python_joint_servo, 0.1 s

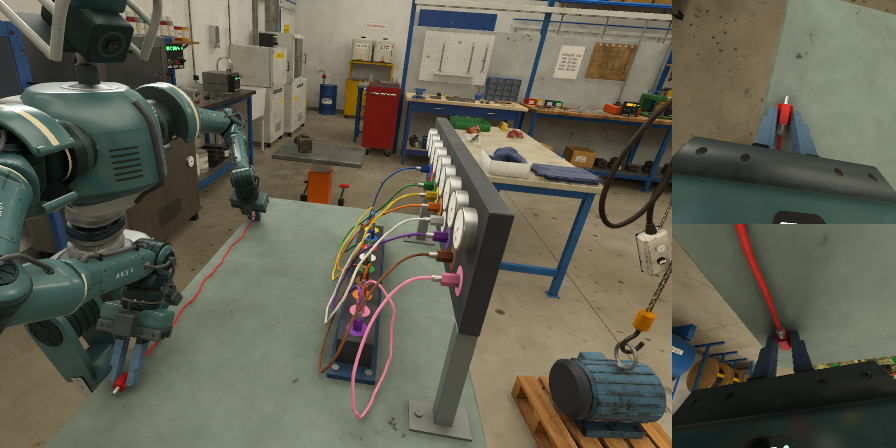R joints 79 54 -120 139 59 -102 0, 237 -297 17, -4 -51 -86, 100 2 -6, 19. L joints 26 80 -67 139 39 -106 154, 217 404 17, -6 57 -82, 100 2 -6, 19. Torso joints 476. Base. Camera 638 -730 562, -11 90 -42, 99 16 7
right.servo_j([1.380, 0.951, -2.090, 2.422, 1.022, -1.773, -0.008])
right.gripper.move(0.019)
left.servo_j([0.450, 1.390, -1.167, 2.431, 0.689, -1.844, 2.685])
left.gripper.move(0.019)
torso.move(0.476)
base.move(0.000, 0.000, 0.000)

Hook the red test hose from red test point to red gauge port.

right.servo_j([1.384, 0.945, -2.080, 2.422, 1.035, -1.777, -0.001])
right.gripper.move(0.000)
left.servo_j([0.457, 1.390, -1.162, 2.432, 0.695, -1.849, 2.676])
left.gripper.move(0.000)
